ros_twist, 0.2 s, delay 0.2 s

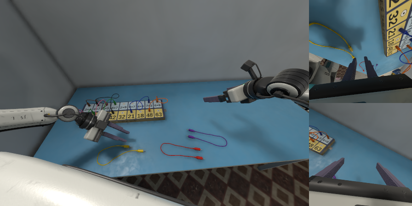R 594 -201 227, 61 24 -76, 54 -82 18, 128. L 328 220 84, 15 -65 -75, 98 0 20, 30. Base. Head 14 48. Camera 146 19 589, 65 16 -74, 24 -97 0

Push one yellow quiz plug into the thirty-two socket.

right_twist: {linear: {x: 0.000, y: 0.000, z: 0.000}, angular: {x: 0.00, y: 0.00, z: 0.00}}
right_gripper: {position: 0.128}
left_twist: {linear: {x: -0.020, y: -0.001, z: -0.044}, angular: {x: -0.06, y: 0.15, z: 0.07}}
left_gripper: {position: 0.030}
cmd_vel: {linear: {x: 0.000, y: 0.000}, angular: {z: 0.00}}
head: {pan: 0.00, tilt: 0.00}
